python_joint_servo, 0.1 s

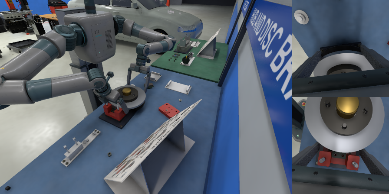R joints 59 74 -69 131 -89 71 -37, 423 -289 72, -1 37 -93, 100 1 -1, 128. L joints 74 20 -87 125 -108 77 14, 422 -68 72, 0 -34 -94, 100 0 0, 128. Torso joints 680. Base. Camera 838 -722 607, -36 70 -62, 88 48 2
right.servo_j([1.025, 1.287, -1.197, 2.287, -1.558, 1.244, -0.644])
right.gripper.move(0.128)
left.servo_j([1.300, 0.349, -1.515, 2.188, -1.888, 1.347, 0.250])
left.gripper.move(0.128)
torso.move(0.680)
base.move(0.000, 0.000, 0.000)

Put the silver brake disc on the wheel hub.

right.servo_j([1.016, 1.284, -1.191, 2.299, -1.535, 1.199, -0.640])
left.servo_j([1.290, 0.345, -1.498, 2.194, -1.908, 1.311, 0.256])
torso.move(0.682)
